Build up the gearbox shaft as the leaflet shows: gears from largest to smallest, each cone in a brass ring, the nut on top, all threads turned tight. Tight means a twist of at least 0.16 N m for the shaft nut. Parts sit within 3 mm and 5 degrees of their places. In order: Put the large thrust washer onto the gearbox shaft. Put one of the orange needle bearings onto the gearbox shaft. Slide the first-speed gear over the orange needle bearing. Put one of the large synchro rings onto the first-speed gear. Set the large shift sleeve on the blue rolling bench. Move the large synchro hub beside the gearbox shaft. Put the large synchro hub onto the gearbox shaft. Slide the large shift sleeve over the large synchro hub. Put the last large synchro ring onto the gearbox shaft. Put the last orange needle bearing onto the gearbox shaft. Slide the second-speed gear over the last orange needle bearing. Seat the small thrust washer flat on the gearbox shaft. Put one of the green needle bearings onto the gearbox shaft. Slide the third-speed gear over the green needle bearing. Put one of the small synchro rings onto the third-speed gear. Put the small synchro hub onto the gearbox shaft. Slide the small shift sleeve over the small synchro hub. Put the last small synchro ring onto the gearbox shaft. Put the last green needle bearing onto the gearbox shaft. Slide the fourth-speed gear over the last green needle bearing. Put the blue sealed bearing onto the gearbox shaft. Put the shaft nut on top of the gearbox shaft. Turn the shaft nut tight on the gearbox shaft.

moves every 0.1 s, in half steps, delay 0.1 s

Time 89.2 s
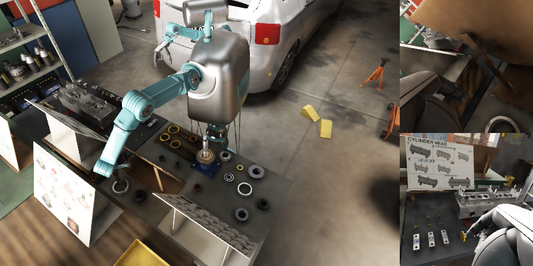C548 R430703585513587452403500474054t515500624i515594625m506544574e501696651 L386741405500600500554500416096t515509624i524399626m506397626e434646417

R500552500e496552503 L500552500e502550496
R500544500e494548504 L500542500e498542499
R500540500e493546505 L500540500e497538501
R500540500e493546505 L500540500e496538503
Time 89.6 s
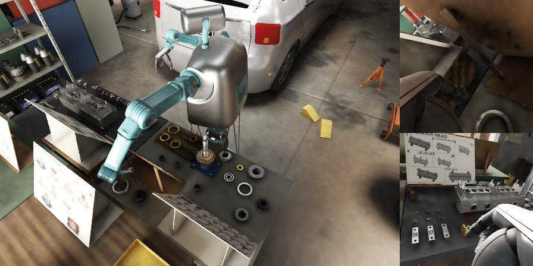C548 R430715585513587452403500474054t515500624i515594625m506544574e499709652 L385752405500600500554500416096t515509624i524399626m506397626e434658416

R500540500e493546505 L500542500e497540501
R501534498e490542506 L500534500e496534503
R503520499e488532507 L502522501e498522504
L500506500e501508503
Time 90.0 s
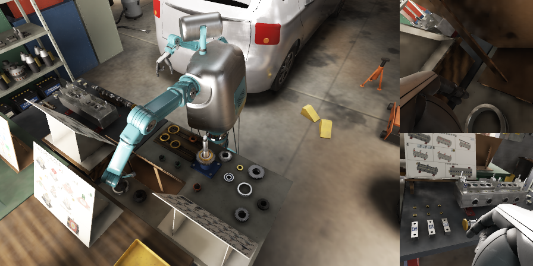C548 R430722585513587452403500474054t515500624i515594625m506544574e498716652 L385760405500600500554500416096t515509624i524399626m506397626e434664416

hold
hold
hold
hold
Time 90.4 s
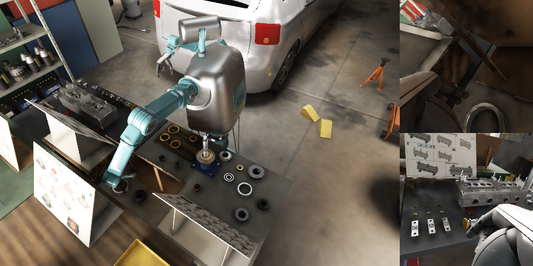C548 R430722585513587452403500474054t515500624i515594625m506544574e497718653 L386760405500600500554500416096t515509624i524399626m506397626e434664417

L489518508
R500500500 L480536514
L480546514
L484542510
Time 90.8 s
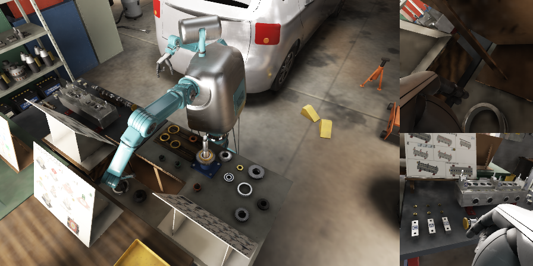C548 R430723585513587452403500474054t515500624i515594625m506544574e497718653 L383765407500600500554500416096t515509624i524399626m506397626e433670416

L493538505
L497534501
L499522502
hold
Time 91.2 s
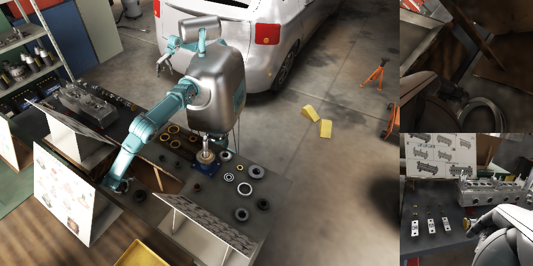C548 R430723585513587452403500474054t515500624i515594625m506544574e497718653 L381772408500600500554500416096t515509624i524399626m506397626e433676415

L500502500
hold
hold
L500498500t500494501i500502500m500504500
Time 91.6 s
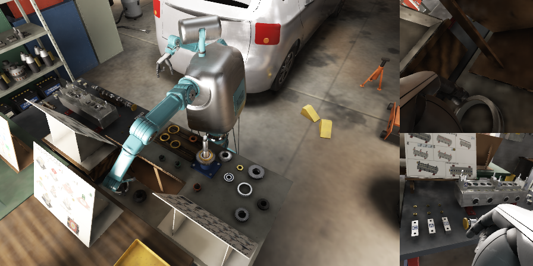C548 R430723585513587452403500474054t515500624i515594625m506544574e497718653 L381773408500600500554500416096t515509624i524399626m506397626e433677415

Li500502500
Lt500495500i500501499m500504500
Lt500497500m500504500
Lt500497500i500492498m500504500
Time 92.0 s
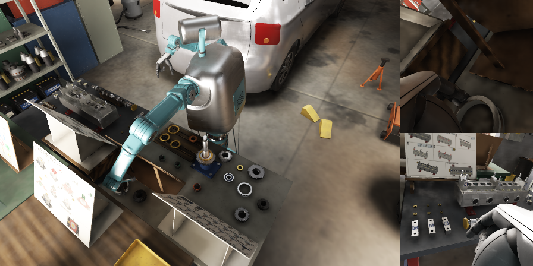C548 R430723585513587452403500474054t515500624i515594625m506544574e497718653 L381773408500600500554500416085t515503625i524404627m506401626e433676415

Lt500502500m500504500
Lm500505500
Lm500505500
Lm501500500
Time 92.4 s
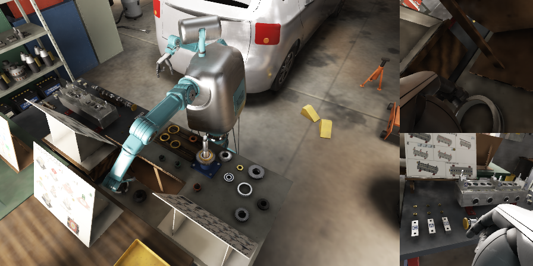C548 R430723585513587452403500474054t515500624i515594625m506544574e497718653 L381773408500600500554500416087t515504625i524397625m506406626e433676415

Lt500490501i500504501m500503499
Lt501479501i499509502m500508499
Lt501472501i499512503m500513499
Lm500514499
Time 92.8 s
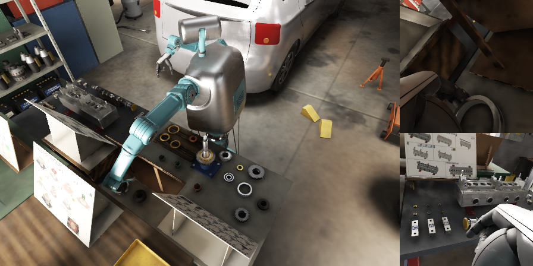C548 R430723585513587452403500474054t515500624i515594625m506544574e497718653 L381773408500600500554500416080t515500625i523403627m506407625e433676415

Lt500475500i500507501m500516499
hold
hold
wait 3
L500498500502496501500t500488501i500503501m500508500
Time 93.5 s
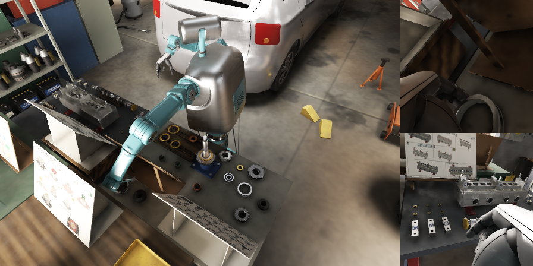C548 R430723585513587452403500474054t515500624i515594625m506544574e497718653 L381773408500600500554499416077t515499625i523405627m506407625e433676415

L500498500502492501500t501500500i500501500m500501500
Lt500501500i500499500m500499500
Lt500501500i500499500m500498500
hold
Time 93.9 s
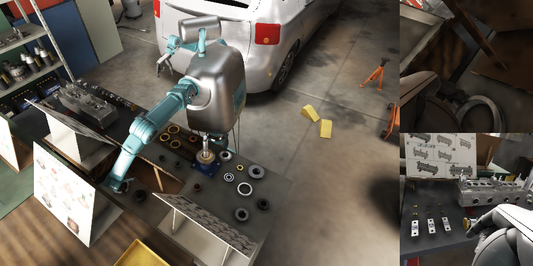C548 R430723585513587452403500474054t515500624i515594625m506544574e497718653 L381773408500600500557500418081t516502625i524405627m506406625e433676415

hold
Lt499503499i500495498m500503500
Li500497498m500505500
hold
Lt500501500m500499500
hold
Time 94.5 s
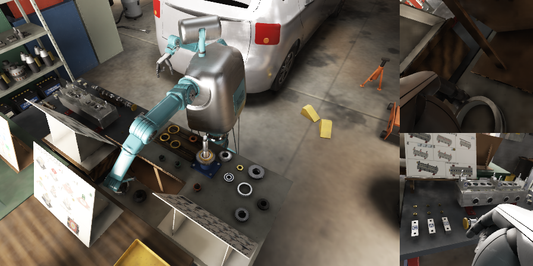C548 R430723585513587452403500474054t515500624i515594625m506544574e497718653 L381773408500600500557500418084t515505624i523405627m506407625e433676415

hold
Lt500495501i500494498m500503500
Lt500484502i500499500m500508500
Lt500499500i501496498m500504500
Lt500503499i501497498m501500500
Li500497498
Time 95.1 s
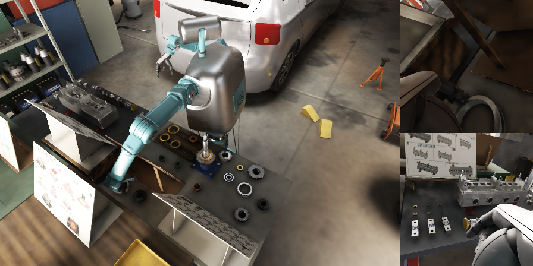C548 R430723585513587452403500474054t515500624i515594625m506544574e497718653 L381773408500600500557500418082t515503625i524404627m506408626e433676415

Li500497498
Li500496498
Lm499500500
Lt500489502m499504500
Lt501479501i500501500m499510499
Lt501471500i500506501m500514498
hold
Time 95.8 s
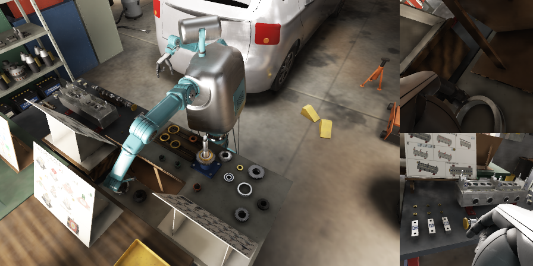C548 R430723585513587452403500474054t515500624i515594625m506544574e497718653 L381773408500600500557500418079t515501625i523405627m506408625e433676415

Li500507501m500515498
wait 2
L500482500
L500464500
L500450500
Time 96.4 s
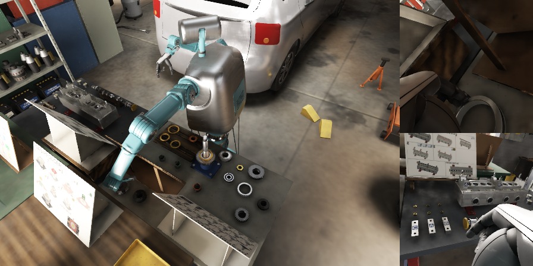C548 R430723585513587452403500474054t515500624i515594625m506544574e497718653 L381771408500600501557500418077t515500625i524406628m506409625e433675415

L499446502
L499436502
L499426502500502500500
L501422503500504500500
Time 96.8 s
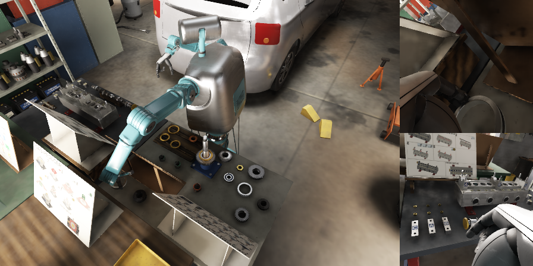C548 R430723585513587452403500474054t515500624i515594625m506544574e497718653 L381756408500600500557500418077t515500625i524406628m506409625e433662418

L501424503500504500500
L500436500500504500500
L500450500
L500472500
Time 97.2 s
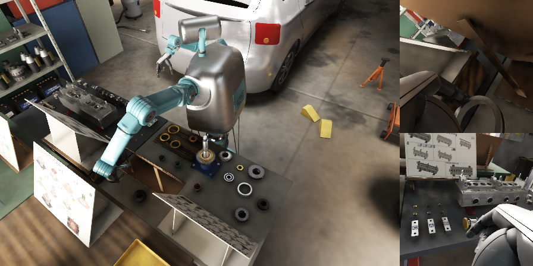C548 R430723585513587452403500474054t515500624i515594625m506544574e497718653 L381744408499600500555500416077t515500625i524406628m506409625e435654420

hold
hold
hold
R500496500 L500496500
R500488500e503488499 L500488500e504492495
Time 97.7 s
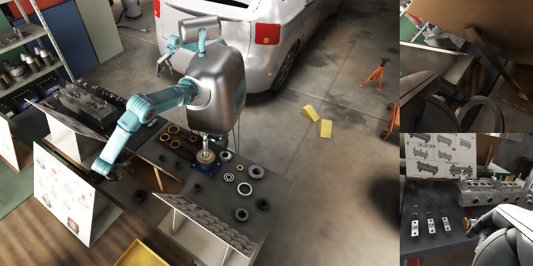C548 R430723585513587452403500474054t515500624i515594625m506544574e497718653 L381742408500600500555500416077t515500625i524406628m506409625e435652421

R502476501e506476496 L500476500e511482492
R503466499e507464495 L501464498e514472489
R503458499e505456494 L503456499e513464491
R500448500e503450495 L502448501t499474500i499506501e514458494
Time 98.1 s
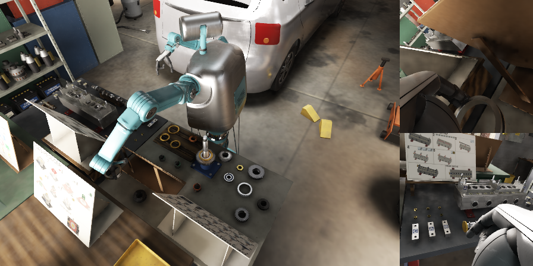C548 R430716585513587452403500474054t515500624i515594625m506544574e498711652 L381735408499600500555500416077t515500625i524406628m506409625e438646420

R500448500e503452495 L502448501e512458493
R500452500e504454493 L499450502e512460493
R500456500e505454494 L500454500e510462494
R500460500e507456495 L500460500e508464493
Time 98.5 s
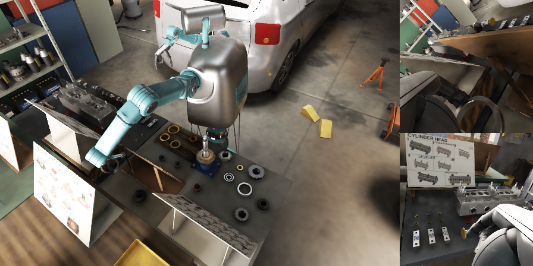C548 R430705585513587452403500474054t515500624i515594625m506544574e498701651 L382725408500600500555500416077t514500625i523406628m506409625e440637418

R500460500e507456495 L500458500e508464493
R500456500e505456494 L500456500e508462493
R500458500e505456494 L500456500e507462495
R500458500e505458494 L500458500e507462495
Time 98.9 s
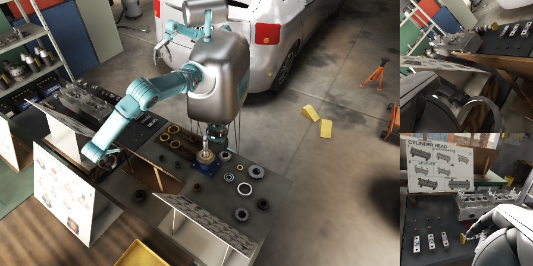C548 R430697585513587452403500474054t515500624i515594625m506544574e499694650 L382717408500600500555500416077t514500625i523406628m506409625e442632417

R500458500e505456494 L500456500e507462495
R500456500e505454494 L500454500t502474500e507460495
R500458500e507454495 L499456502e507460495
R500456500e505454494 L500456500e507460495
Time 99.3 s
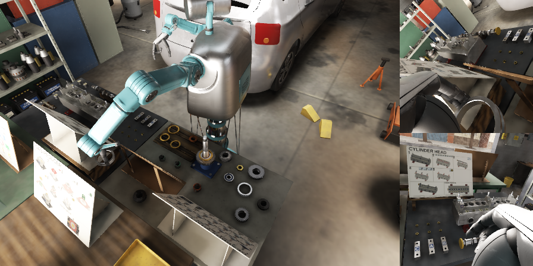C548 R430688585513587452403500474054t515500624i515594625m506544574e500685649 L381708408500600500555500416077t514500625i523406628m506409625e443624416

R500456500e504454495 L500456500e507460495
R499456502e504456495 L500454500e506460496
R499458502e503458495 L499456502e506462496
R500460500e503460495 L500456500e504462495
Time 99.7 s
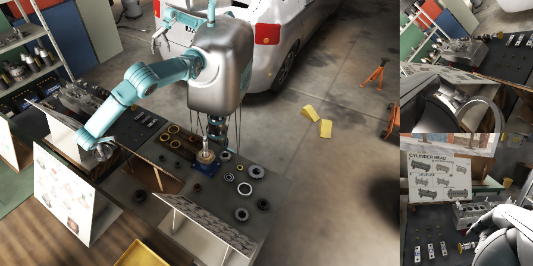C548 R430679585513587452403500474054t515500624i515594625m506544574e501675648 L381699408500600500555500416077t515500625i523406628m506409625e444615415

R500464500e505462494 L500462500e505466494
R500474500e507466495 L500472500e504472493
R500486500e506480496 L499484502e503486495
L500494500
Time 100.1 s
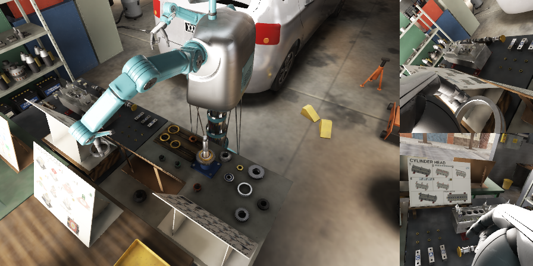C548 R430673585513587452403500474054t515500624i515594625m506544574e502666646 L381692408500600500555500416077t515500625i523406628m506409625e445608413

R499500502
hold
hold
hold
L514498525500510500500
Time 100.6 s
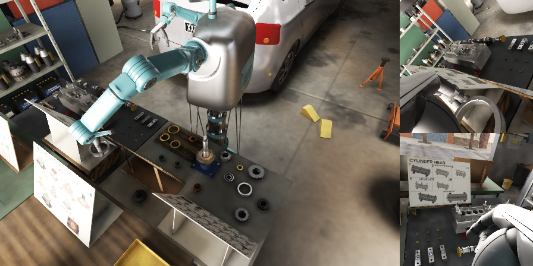C548 R430673585513587452403500474054t515500624i515594625m506544574e502666646 L381692408500600500555500416077t515500625i523406628m506409625e446608413

L531496551500520500500
L545494576500528500500
L555494587500534500500
L561498593501538498500
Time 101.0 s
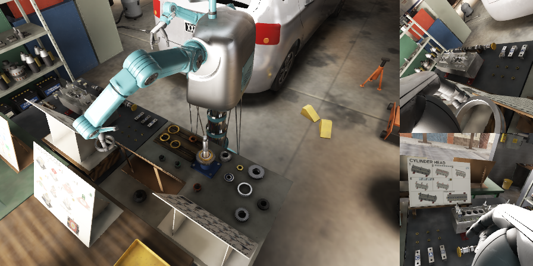C548 R430673585513587452403500474054t515500624i515594625m506544574e502666646 L387692417500600500544500410077t515500625i523406628m506409625e448603414

L564502587501540498500
L568512569501540498500
L575524548500538500500
L583538521500538500500
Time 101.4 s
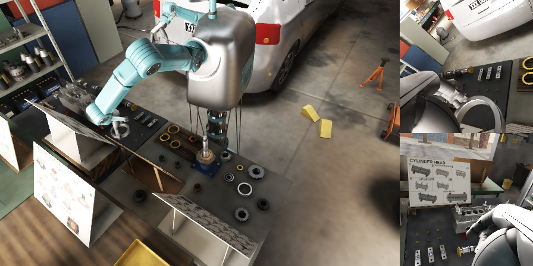C548 R430673585513587452403500474054t515500624i515594625m506544574e502666646 L402694436500600499515499401077t515500625i523406628m506409625e452596416

L587548500503540499500
L589554486503540499500
L591558478501538498500
L592560476498536499500
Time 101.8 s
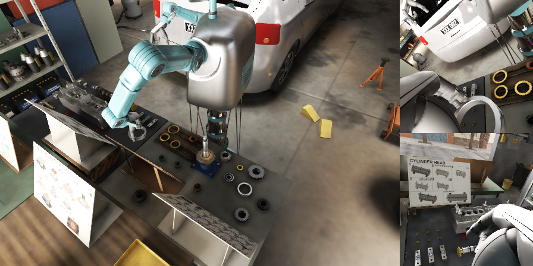C548 R430673585513587452403500474054t515500624i515594625m506544574e502666646 L417702436499600500490500401077t515500625i523406628m506409625e453598414

L592560476498538499500
L592558476501538498500
L592558476501538498500
L591560473498538499500
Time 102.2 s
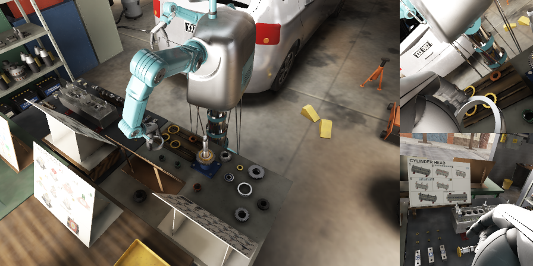C548 R430673585513587452403500474054t515500624i515594625m506544574e502666646 L439717431500600501460501408077t515500625i523406628m506409625e453605411

L590560471498538499500
L590558466500536500500
L590556462500532500500
L587554458498526499500
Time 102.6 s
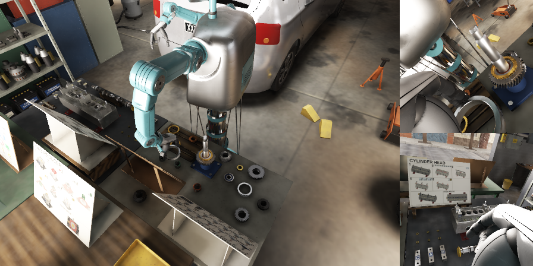C548 R430673585513587452403500474054t515500624i515594625m506544574e502666646 L456728426500600501440500420077t515500625i523406628m506409625e451611409

L585554455498524499500
L585554450498522499500
L584552448498522499500
L584552448500522500500
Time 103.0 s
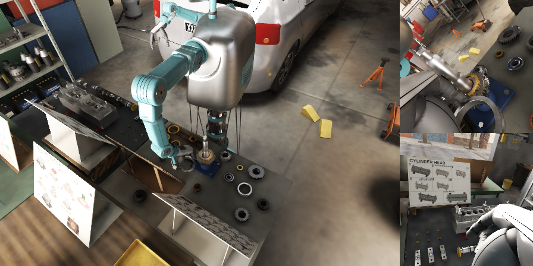C548 R430673585513587452403500474054t515500624i515594625m506544574e502666646 L474740417500600500427500432077t515500625i523406628m506409625e451621407

L584552448500522500500
L582554447498522499500t500475500m501514499
L582554447498520499500
L572556453498518499500
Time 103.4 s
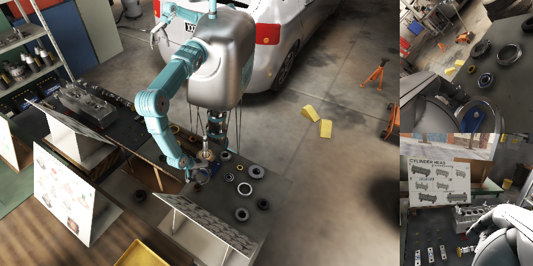C548 R430673585513587452403500474054t515500624i515594625m506544574e502666646 L491751406500600501417500444077t515500625i523406628m506409625e450636406

L558556464500516500500
L534556481500510500500
L515550492
L503530499
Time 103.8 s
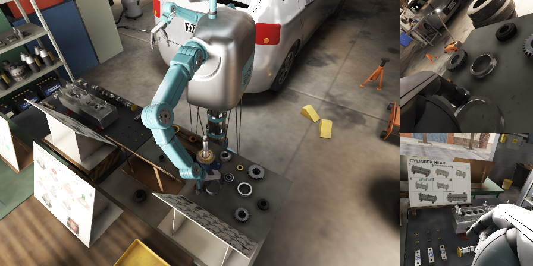C548 R430673585513587452403500474054t515500624i515594625m506544574e502666646 L503763398500600501412500453077t514500625i523406628m507409625e452652408

L500510500
hold
hold
L500510500
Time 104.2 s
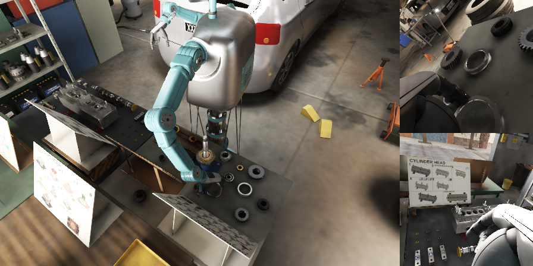C548 R430673585513587452403500474054t515500624i515594625m506544574e502666646 L503767398500600501411500453077t514500625i523406628m507409625e453657409

L500520500
L500520500t502475500i499505501
L500514500
L499510502
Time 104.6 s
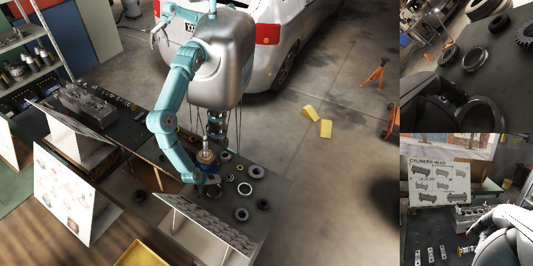C548 R430673585513587452403500474054t515500624i515594625m506544574e502666646 L503771398500600500411500454077t515500625i523406628m507408625e454660410

L500510500
hold
hold
hold
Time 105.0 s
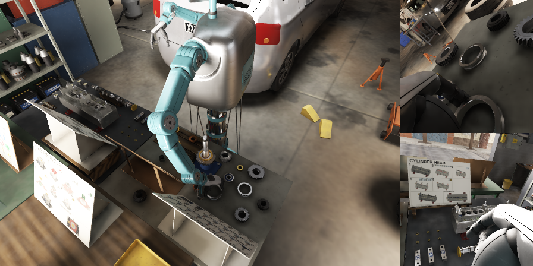C548 R430673585513587452403500474054t515500624i515594625m506544574e502666646 L503772398500600500411500453077t515500625i523406628m507408625e455662411

Lt500481501i499505501m500511500
Lt500494500i500501500m500504500
Lt500501500i500499500m500499500
Lt500501500i500499500
Lt500501501m500498500
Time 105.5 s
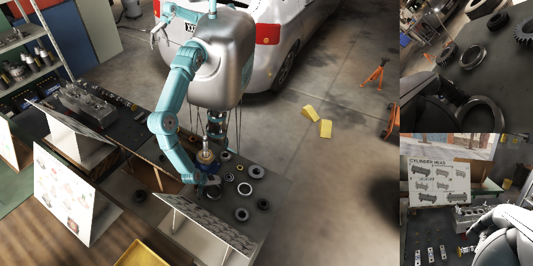C548 R430673585513587452403500474054t515500624i515594625m506544574e502666646 L503772398500600500411500453081t515502625i523405628m507407626e455662411

Lt500501501i500499500m500498500
Lt500502500m500497500
hold
Lt500502500i500498500m500497500
Lt500503500i500495499m500494500
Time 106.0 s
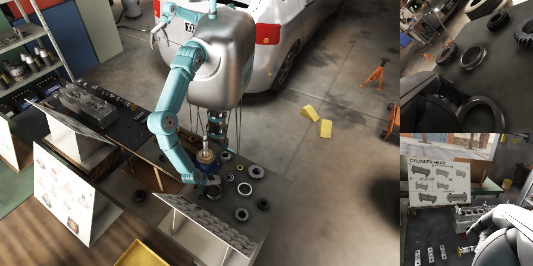C548 R430673585513587452403500474054t515500624i515594625m506544574e502666646 L503772398500600500411500453085t515505625i523404627m507404626e455662411

Lt500503499i500495498
hold
hold
Lt500501500i501496499
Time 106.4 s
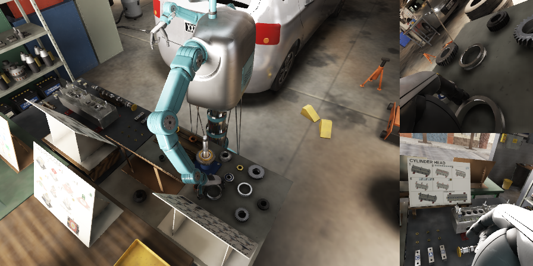C548 R430673585513587452403500474054t515500624i515594625m506544574e502666646 L503772398500600500411500453092t515508624i523403627m507398626e455662411

hold
hold
Li500498499
hold
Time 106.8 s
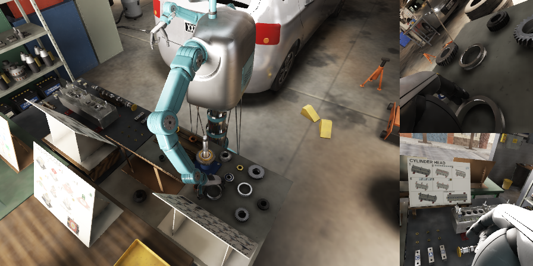C548 R430673585513587452403500474054t515500624i515594625m506544574e502666646 L503772398500600500411500453095t515509624i524399626m507398626e455662411

L500486500
L500462500
L497442501500496500500
L494436504500490500500
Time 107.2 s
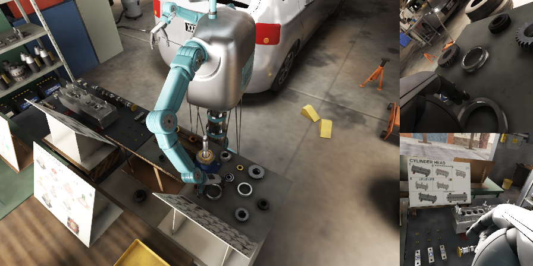C548 R430673585513587452403500474054t515500624i515594625m506544574e502666646 L503769398500600500412500453093t515508624i524402627m507398626e454658410

L489438508500480500500
L487446509500470500500
L484450510500464500500
L481452511502462501500
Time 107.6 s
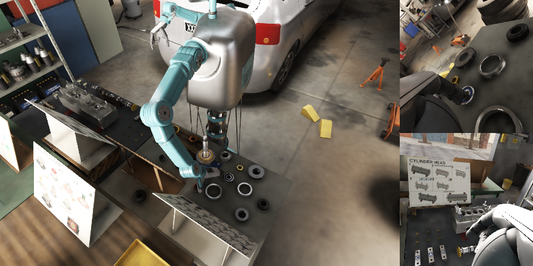C548 R430673585513587452403500474054t515500624i515594625m506544574e502666646 L502756399500600500418500442093t515508624i523402627m507398626e452646407

L480452513503460499500
L481454511501460498500
L479454510500460500500
L478454509500460500500
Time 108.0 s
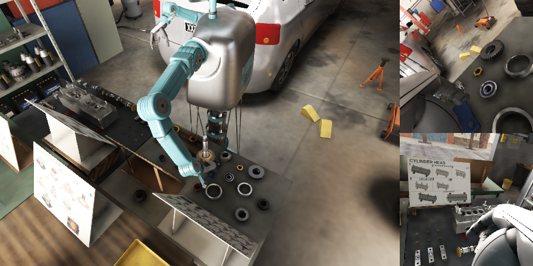C548 R430673585513587452403500474054t515500624i515594625m506544574e502666646 L498746402501600500438500422093t515508624i523402627m507398626e451637406

L469444509502464501500
L452428507502472501500e500424504
L438416508500478500500
L432412507500482500500
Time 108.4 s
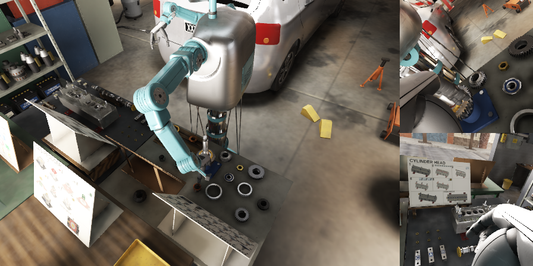C548 R430673585513587452403500474054t515500624i515594625m506544574e502666646 L491734403500600500460500409093t515508624i523402627m507398626e451626407

L429412503502482501500
L426414501502482501500
L426414501502482501500
L427414504500480500500
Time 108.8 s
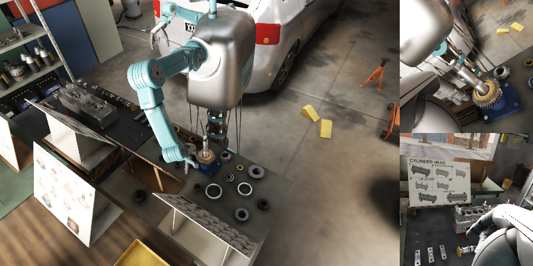C548 R430673585513587452403500474054t515500624i515594625m506544574e502666646 L474714404500600500474500404093t515508624i523402627m507398626e449603413

L426416501500480500500
L422418500502480501500
L416426494502480501500
L408442488502478501500
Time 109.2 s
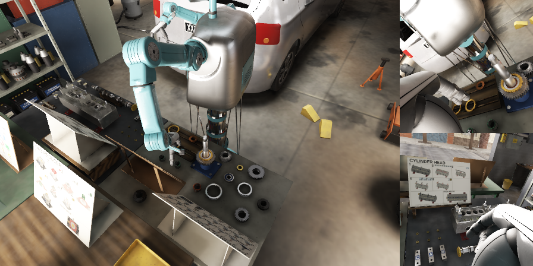C548 R430673585513587452403500474054t515500624i515594625m506544574e502666646 L460698404500600500486500401093t515508624i523402627m507398626e448593420

L399460479502474501500
L393478472500472500500
L392492467500474500500
L391500464499474502500
